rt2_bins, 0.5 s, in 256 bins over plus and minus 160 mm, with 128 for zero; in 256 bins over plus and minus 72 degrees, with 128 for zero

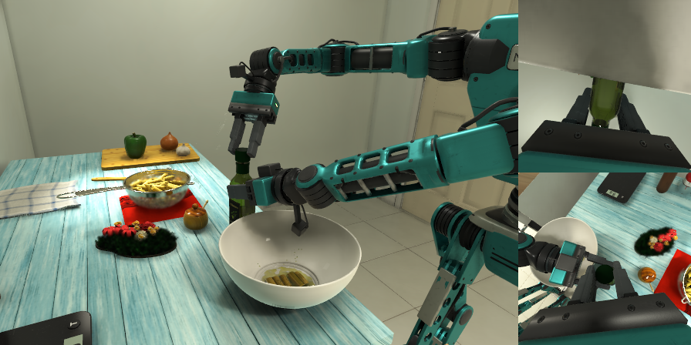R 505 -328 223, 43 38 -82, 66 -75 0, 32. L 504 -326 135, 27 -91 -32, 96 29 0, 47. Camera 772 294 418, -42 -84 -34, -90 44 2

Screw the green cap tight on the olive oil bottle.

0 128 129 128 128 129 52 255 128 128 128 128 128 128 153
